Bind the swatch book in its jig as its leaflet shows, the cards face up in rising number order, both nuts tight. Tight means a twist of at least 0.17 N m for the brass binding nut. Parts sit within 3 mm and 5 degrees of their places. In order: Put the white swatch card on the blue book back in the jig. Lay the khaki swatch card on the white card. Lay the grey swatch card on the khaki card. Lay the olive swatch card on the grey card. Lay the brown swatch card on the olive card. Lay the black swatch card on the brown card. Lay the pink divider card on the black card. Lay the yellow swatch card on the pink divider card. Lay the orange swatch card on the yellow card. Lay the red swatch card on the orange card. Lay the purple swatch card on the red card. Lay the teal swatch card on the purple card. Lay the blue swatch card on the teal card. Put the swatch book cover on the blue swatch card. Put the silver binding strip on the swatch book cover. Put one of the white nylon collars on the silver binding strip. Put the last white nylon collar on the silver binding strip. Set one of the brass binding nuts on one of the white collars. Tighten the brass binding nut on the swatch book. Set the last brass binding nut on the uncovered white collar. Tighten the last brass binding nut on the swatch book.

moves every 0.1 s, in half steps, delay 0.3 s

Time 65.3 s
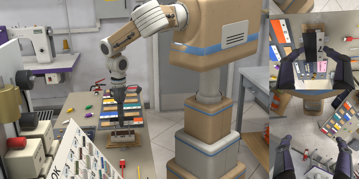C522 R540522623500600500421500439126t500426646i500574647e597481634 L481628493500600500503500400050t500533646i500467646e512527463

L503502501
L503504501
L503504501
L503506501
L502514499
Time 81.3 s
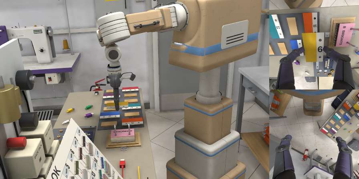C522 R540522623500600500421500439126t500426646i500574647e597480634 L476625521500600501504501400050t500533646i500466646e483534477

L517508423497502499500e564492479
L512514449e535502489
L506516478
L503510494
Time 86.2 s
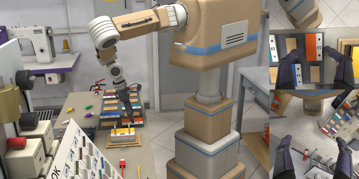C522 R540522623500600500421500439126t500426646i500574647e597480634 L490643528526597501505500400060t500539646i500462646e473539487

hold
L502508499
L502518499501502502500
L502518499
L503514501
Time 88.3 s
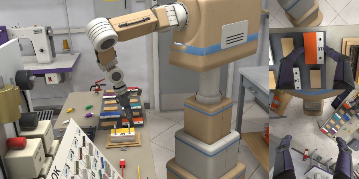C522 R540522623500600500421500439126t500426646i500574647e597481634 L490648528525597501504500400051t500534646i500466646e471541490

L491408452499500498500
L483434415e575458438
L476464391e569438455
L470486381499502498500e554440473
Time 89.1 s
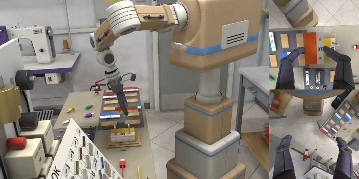C522 R540522623500600500421500439126t500426646i500574647e597481634 L484624506526596502504501400050t500533645i500467646e493525471

L500510493
L502504499
hold
hold
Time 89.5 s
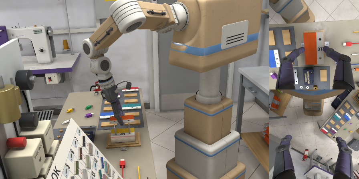C522 R540522623500600500421500439126t500426646i500574647e597481634 L481627494527596502503501400050t500533645i500467646e495523470

hold
L504498500499500503500
hold
L505500501498500501500
L503502501
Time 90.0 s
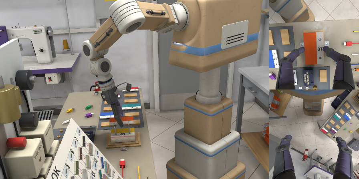C522 R540522623500600500421500439126t500426646i500574647e597481634 L480628494526596501503500400050t500533645i500467646e495523470

L503504501
L503506501
L504512500
L503520498
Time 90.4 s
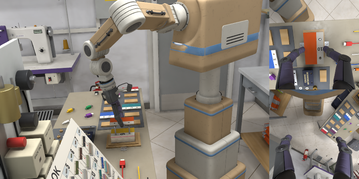C522 R540522623500600500421500439126t500426646i500574647e597481634 L481629494525597500503499400050t500533645i500467646e495524470

L502530499
L502536499
L502532499
L504524500
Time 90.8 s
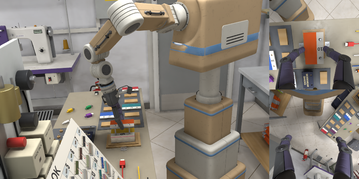C522 R540522623500600500421500439126t500426646i500574647e597481634 L481632494526597500503499400050t500533645i500467646e493525471

L504512500
hold
hold
hold
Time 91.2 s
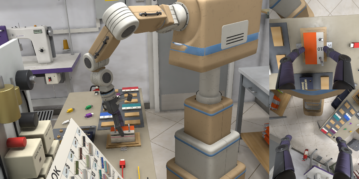C522 R539522623500600500421500439126t500426646i500574647e597481634 L481640494526597500503499400050t500533645i500467646e489528473

Lt500487498i500519496
L503496501t500496499i500507499
Lt500501500i500499500
Lt500503500i500497500
Lt500503500i500496500
L502490499
L502472499t500502500
L504452502e524484486
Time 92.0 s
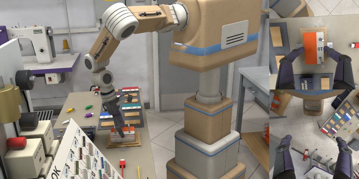C522 R540522623500600500421500439126t500426646i500574647e597481634 L481640494525597500503499400054t500536646i500465646e489528473

L506432522501500502500e527482487
L505424548t500501500
L507450584500500504500
L507484614499500505500
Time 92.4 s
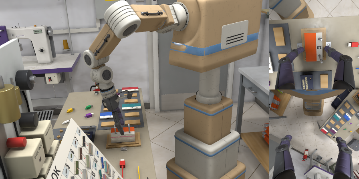C522 R539522623500600500421500439126t500426646i500574647e597481634 L481635494525597500503499400059t500538646i500462646e492526471

L507504630500500507500
L507508630501500506500
L510506628501500506500
L511506630501500506500
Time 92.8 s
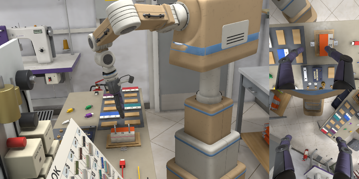C522 R540522623500600500421500439126t500426646i500574647e597481634 L481625510522598500503499400060t500539646i500462646e489526473

L510506628502498508500
L510506628501498509500
L510506628500500507500e446538638
L511508630501500506500e460514646
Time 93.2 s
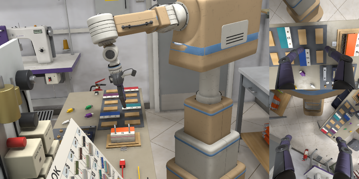C522 R539522623500600500421500439126t500426646i500574647e597480634 L482627538517599500503499400060t500539646i500462646e471537490

L509506631502500508500e474490650
L511506626501500509500e490476645
L510506628501500509500e505464648
L506506626502500508500e520474634
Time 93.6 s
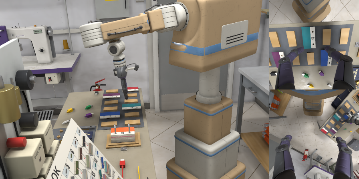C522 R539522623500600500421500439126t500426646i500574647e597480634 L483630566512599500504499400060t500539646i500462646e459546520

L506506626502500508500e533492624
L510508624502500508500
L510518624502500508500
L510526612502500508500
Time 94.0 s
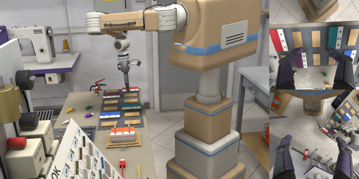C522 R540522623500600500421500439126t500426646i500574647e597481634 L484632594506600499504499400060t500539646i500462646e459540552

L509536587
L507540556502500503500
L504532527
L503518510
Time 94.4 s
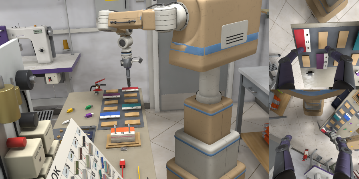C522 R540522623500600500421500439126t500426646i500574647e597480633 L485636620501600499505499400060t500539646i500462646e471542575

hold
L504502500
hold
L503498498
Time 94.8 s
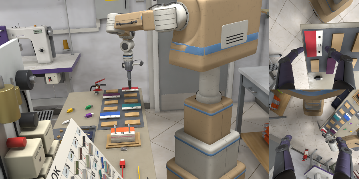C522 R540522623500600500421500439126t500426646i500574647e597480633 L486643628500600500505500400060t500539646i500462646e477547583

hold
hold
hold
hold
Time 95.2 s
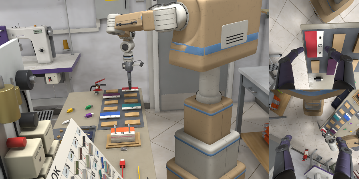C522 R540522623500600500421500439126t500426646i500574647e597481633 L486643629499600500505500400060t500539646i500462646e477547583

hold
L503496498
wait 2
L503508498
L503518498
L503520498
L503516498
L503508498
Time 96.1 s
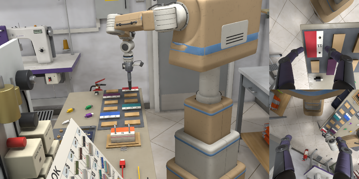C522 R540522623500600500421500439126t500426646i500574647e597481633 L486644628499600500505500400060t500539646i500462646e477548582

L503504498
hold
hold
hold
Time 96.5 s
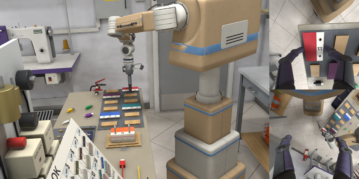C522 R540522623500600500421500439126t500426646i500574647e597481633 L486648628500600500504500400060t500539646i500462646e478550583

L502498499499500498500t500495500i500505500
L501498502
L503498501t500495500
Lt500499500i500501500
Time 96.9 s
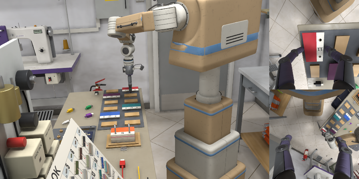C522 R540522623500600500421500439126t500426646i500574647e597481633 L486648628500600500504500400060t500539646i500462646e478551583

Lt500494499i500510499
L503492498t500487498i500519496
L501472495t500483496i500526493
L497452488501500502500i500524493
L485444462t500482496i500526493e463458464
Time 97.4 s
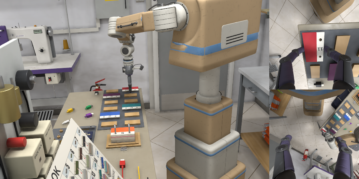C522 R540522623500600500421500439126t500426646i500574647e597481633 L486649628500600500504500400053t500535646i500465646e478551583

L468446433
L453466407
L445490391
L441504384
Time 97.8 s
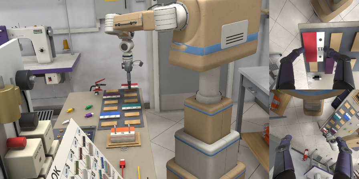C522 R540522623500600500421500439126t500426646i500574647e597481633 L484641625499600500504500400050t500534646i500467646e474545579

L444506384
L445504386e472494393
L449502389e482490394
L453500384e491492389
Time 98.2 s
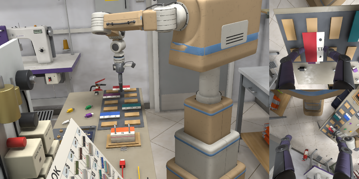C522 R539522623500600500421500439126t500426646i500574647e597481633 L473638603500600501505501400050t500533646i500467646e461542558

L459498383e501494383
L469492379e511496385
L482488374e522494383
L503482378499502498500
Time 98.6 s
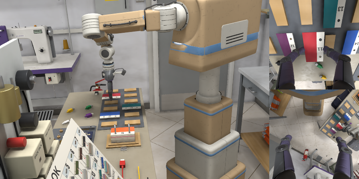C522 R540522623500600500421500439126t500426646i500574647e597480634 L461639579500600500504500400050t500533646i500467646e457540533

L521476381
L545468390
L565462397
L577460409
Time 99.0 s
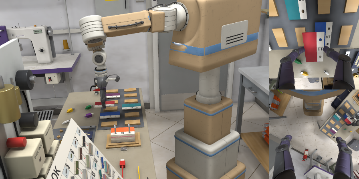C522 R539522623500600500421500439126t500426646i500574647e597481634 L457637552500600501504501400050t500533646i500467646e462539506

Re494504497 L581460409e587478412
L575466403e599446419
L560470393e609426432
L535480389e616438441
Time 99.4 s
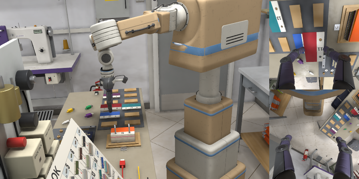C522 R540522623500600500421500439126t500426646i500574647e597481634 L469630530500600501503501400050t500533646i500467646e478541482

L514492392e604466460
L505508414
L502518441
L500516468
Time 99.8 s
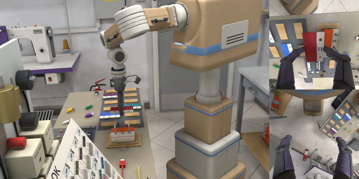C522 R540522623500600500421500439126t500426646i500574647e597480634 L481624508500600500503500400050t500533646i500467646e502528466

L501508490
hold
L504500500
L504498500
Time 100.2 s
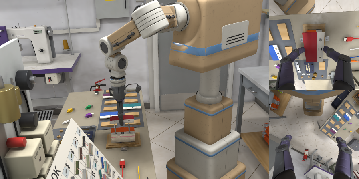C522 R540522623500600500421500439126t500426646i500574647e597481634 L481627494501600501503501400050t500533646i500467646e512527463

hold
hold
hold
hold
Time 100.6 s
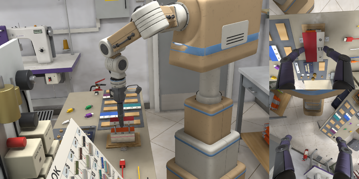C522 R540522623500600500421500439126t500426646i500574647e597481634 L481628494501600500504500400050t500533646i500467646e512527463

hold
L501498502
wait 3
L504498500
L504500500499500503500
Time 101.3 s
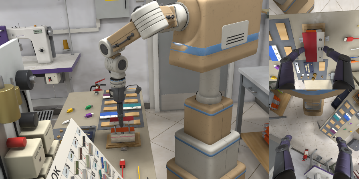C522 R540522623500600500421500439126t500426646i500574647e597481634 L481628494501600500504500400050t500533646i500467646e512527463

L504500500
L503502498
L502504499
L503506501
L503510501
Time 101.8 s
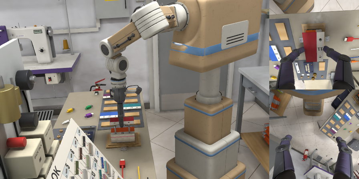C522 R540522623500600500421500439126t500426646i500574647e597481634 L481629494500600500504500400050t500533646i500467646e512528463

L503516501
L503528498
L502534499
L503530501
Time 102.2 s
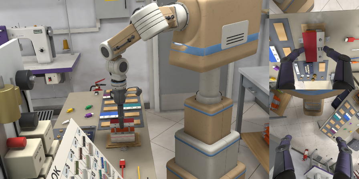C522 R540522623500600500421500439126t500426646i500574647e597481634 L481631494500600500504500400050t500533646i500467646e512529463

L503520501e496522500
L504510500e502516499
Le500504500
hold
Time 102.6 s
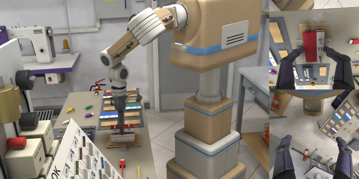C522 R540522623500600500421500439126t500426646i500574647e597481634 L481638494500600500504500400050t500533646i500467646e509533463

hold
L502496499t500487497i500520496
Lt500495499i500507499
Lt500501500i500499500
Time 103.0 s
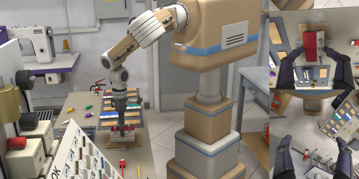C522 R540522623500600500421500439126t500426646i500574647e597481634 L481639494500600500504500400050t500533646i500467646e509534463

L503496501t500503500i500497500
Lt500504500i500496500
L503490501
L502472499i500498500
L502452503t500501500
L500436528t500501500
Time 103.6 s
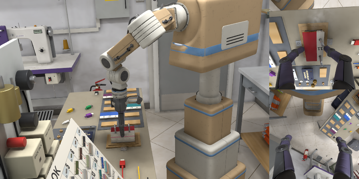C522 R540522623500600500421500439126t500426646i500574647e597481634 L481639494500600500504500400057t500537646i500463647e509534463

L494430557
L485458592e419502529
L480492621e377526551
L476508634e358542578
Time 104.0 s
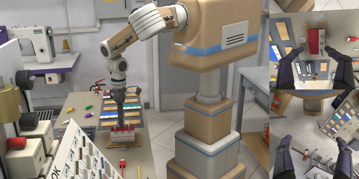C522 R540522623500600500421500439126t500426646i500574647e597481634 L480628498499600500504500400060t500539646i500462646e510529463

L479510630
L480508632
L482508631
L482508631
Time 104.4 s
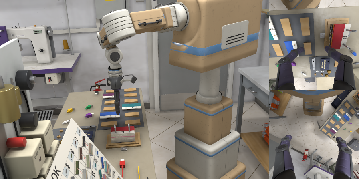C522 R539522623500600500421500439126t500426646i500574647e597481634 L475627523500600499503499400060t500539646i500462646e487532474

L482508631
L481510629e452512628
L480510632e463488640
L478506629e479480630
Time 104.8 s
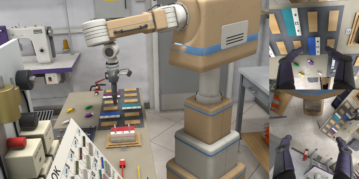C522 R540522623500600500421500439126t500426646i500574647e597481634 L470629551500600499504499400060t500539646i500462646e465541500

L478508629e494496624
L480514625e507510619
L481522622e517516617
L486534599e524520600
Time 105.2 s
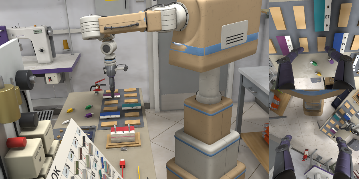C522 R540522623500600500421500439126t500426646i500574647e597480634 L465632579500600499504499400060t500539646i500462646e457541529

L491542572
L495534542504500502500
L500524516
L501512502
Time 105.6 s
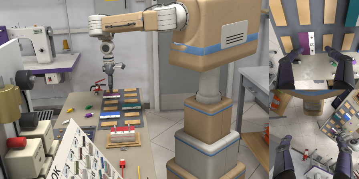C522 R540522623500600500421500439126t500426646i500574647e597480633 L461638603500600499504499400060t500539646i500462646e460544554

hold
hold
L504498500
hold
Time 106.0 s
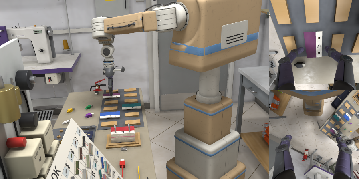C522 R540522623500600500421500439126t500426646i500574647e597480633 L460643607500600500504500400060t500539646i500462646e463547560

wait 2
L502496499
L502502499
L501512502
L501516502
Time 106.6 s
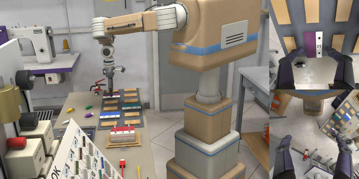C522 R540522623500600500421500439126t500426646i500574647e597480633 L460643607500600500504500400060t500539646i500462646e463547560

L502516499500498500500
L503512498
L503506498500500500500
hold
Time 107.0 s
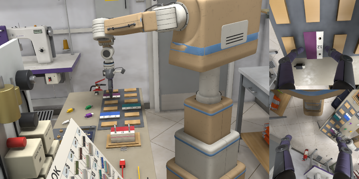C522 R540522623500600500421500439126t500426646i500574647e597480633 L460646607500600500504500400060t500539646i500462646e463549561

L504498500
hold
hold
hold
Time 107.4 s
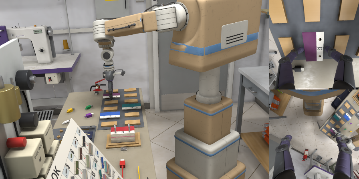C522 R540522623500600500421500439126t500426646i500574647e597480633 L460648607500600500504500400060t500539646i500462646e464550561

L502498499t500495500i500505500
L502500499
Lt500495500i500505500
L504498500t500499500i500501500
Lt500494499i500510498
L503494498t500487497i500520495
